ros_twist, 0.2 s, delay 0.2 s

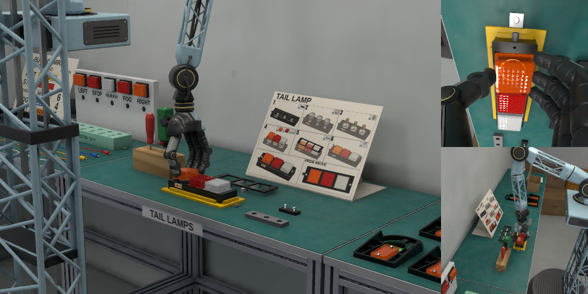R 457 -21 74, -5 -7 -100, 100 0 -5, 50, tips 0 -38 175, 30 35 178, 0 35 178, -30 35 178. Camera -1049 -1587 669, 71 67 -24, 69 -73 0

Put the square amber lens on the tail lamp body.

twist: {linear: {x: -0.001, y: -0.002, z: -0.018}, angular: {x: 0.00, y: 0.00, z: 0.00}}
gripper: {position: 0.035}
thumb: {thumb_x: 0.000, thumb_y: 0.000, thumb_z: 0.000}
index: {index_x: 0.000, index_y: 0.000, index_z: 0.000}
middle: {middle_x: 0.000, middle_y: 0.000, middle_z: 0.000}
ring: {ring_x: 0.000, ring_y: 0.000, ring_z: 0.000}
